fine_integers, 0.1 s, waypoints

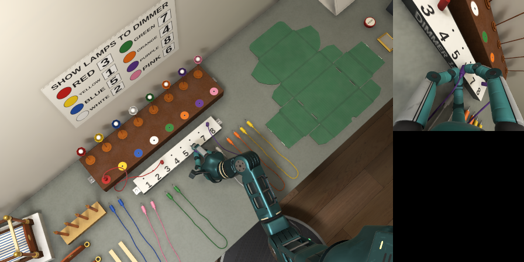R 500 -234 813, 71 -32 -63, -7 -92 38, 7, tips 0 -6 152, 19 11 152, -7 4 152. Base. Camera 352 89 2211, 13 -27 -96, -91 -41 0
49953,-23368,81326,25307,1173,10699,709,0,-560,15236,1905,1100,15174,-687,397,15210,0,0,0

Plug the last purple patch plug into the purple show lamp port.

49871,-23186,81726,25335,1218,10585,782,0,1740,13686,-894,-550,13374,1963,-1103,12960,26,1,1
